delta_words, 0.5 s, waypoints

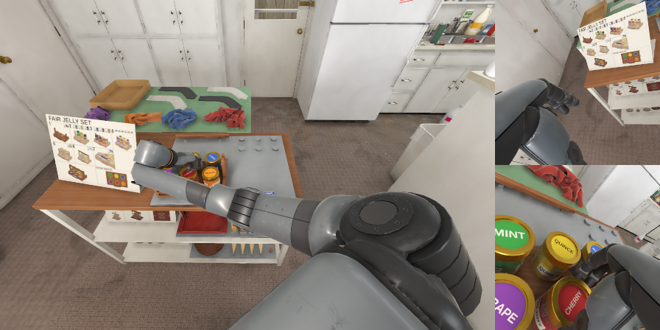R -242 572 509, 1 100 0, 56 0 83, 66, tips 17 5 124, 27 88 125, 6 88 125, -14 42 57. L -554 248 -20, 0 100 0, 57 0 -82, 96, tips 17 13 122, 29 -106 123, 6 -107 125, -18 -107 121. Base. Head -35 46. Camera 692, 0 72 69, 100 0 0

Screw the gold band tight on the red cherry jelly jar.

R right 1 ccw 51 open 5t499498500i500502500m500502500r500499505 L right 1 B500500500 E500500
